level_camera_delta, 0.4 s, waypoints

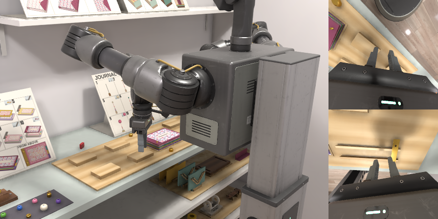R 212 563 1629, 0 100 -1, 43 1 90, 27. L -73 563 1232, 0 100 0, -21 0 -98, 29. Base. Camera 1466, 0 32 95, 100 -1 0

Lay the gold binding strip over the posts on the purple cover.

R529501526501533500500 L500500500 B500500500
